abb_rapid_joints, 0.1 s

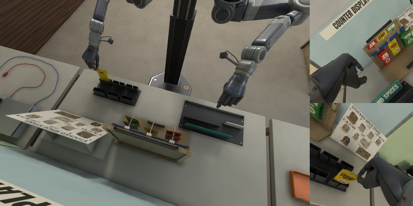R joints 106 81 -108 113 51 -35 31, 408 -428 157, 14 -4 -99, 98 -13 15, 0, tips 15 39 124, 17 52 125, 6 44 68, -10 40 60, -21 40 55. L joints 86 98 -98 114 61 -21 37, 515 292 296, 41 -10 -91, -88 23 -42, 9, tips 15 -30 124, 15 -64 126, 6 -44 74, -10 -40 66, -22 -39 60. Torso joints 595. Base. Camera 870 99 874, -42 -13 -90, -29 96 0
T_ROB_R: MoveAbsJ [106.4,81.0,-108.3,113.2,50.7,-35.4,31.1], vmax, fine, tool0;
T_ROB_R: g_MoveTo 0.0;
T_ROB_R: Set_thumb [15.1,38.9,123.7];
T_ROB_R: Set_index [17.0,51.7,124.9];
T_ROB_R: Set_middle [6.4,43.8,68.0];
T_ROB_R: Set_ring [-9.5,40.4,60.4];
T_ROB_R: Set_little [-21.1,39.5,54.6];
T_ROB_L: MoveAbsJ [85.9,98.4,-98.2,114.3,61.1,-21.2,37.5], vmax, fine, tool0;
T_ROB_L: g_MoveTo 8.8;
T_ROB_L: Set_thumb [15.2,-30.0,124.2];
T_ROB_L: Set_index [15.1,-63.7,125.6];
T_ROB_L: Set_middle [6.2,-43.8,74.4];
T_ROB_L: Set_ring [-10.2,-40.4,65.9];
T_ROB_L: Set_little [-21.7,-38.8,59.5];
Set_torso [594.6];
Set_base [0.0,0.0,0.0];

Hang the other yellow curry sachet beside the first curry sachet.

T_ROB_R: MoveAbsJ [105.1,86.3,-103.1,116.3,56.7,-39.1,32.4], vmax, fine, tool0;
T_ROB_R: Set_thumb [16.0,47.6,120.8];
T_ROB_R: Set_index [18.3,43.6,121.7];
T_ROB_R: Set_middle [6.6,43.8,65.9];
T_ROB_R: Set_ring [-9.5,40.5,58.1];
T_ROB_R: Set_little [-20.9,39.8,53.3];
T_ROB_L: Set_thumb [15.6,-30.6,124.3];
T_ROB_L: Set_index [15.0,-63.5,125.6];
T_ROB_L: Set_middle [6.1,-43.9,74.6];
T_ROB_L: Set_ring [-10.3,-40.7,65.5];
T_ROB_L: Set_little [-21.5,-38.9,59.6];
Set_base [-0.1,-0.1,0.0];
